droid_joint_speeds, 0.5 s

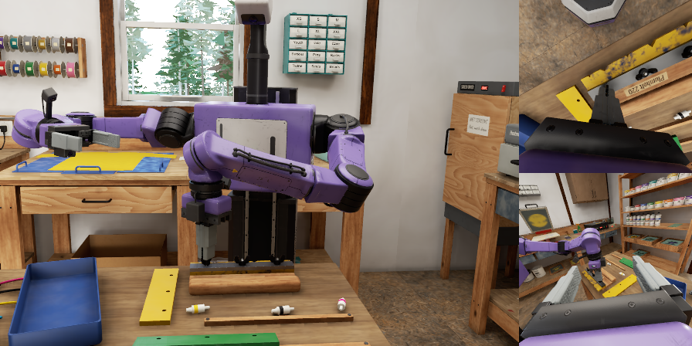R joints 136 93 49 110 154 64 -101, 482 -267 274, 32 95 -7, 95 -31 5, 94. L joints 70 9 114 84 16 136 173, 502 -18 57, 0 0 -100, 37 93 0, 3. Torso joints 650. Camera 1383 242 413, -97 -17 -20, -17 98 2

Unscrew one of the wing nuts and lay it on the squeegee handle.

[0.00, 0.00, 0.00, 0.00, 0.00, 0.00, 0.00, 0.00, 0.16, 0.06, -0.19, 0.01, 0.35, -0.23, -1.11, 0.54, 0.000]
